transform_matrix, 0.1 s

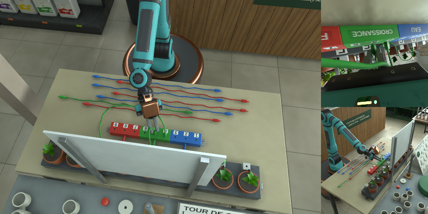R 731 86 66, 79 38 -48, -44 90 0, 14. Camera 1138 201 1023, -48 -10 -87, -17 99 -2
matrix: -0.434 -0.440 0.786 0.731 -0.215 0.898 0.384 0.086 -0.875 -0.003 -0.485 0.066; gripper: 0.014

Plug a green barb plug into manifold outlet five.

matrix: -0.445 -0.440 0.781 0.730 -0.219 0.898 0.381 0.086 -0.869 -0.001 -0.495 0.054; gripper: 0.000
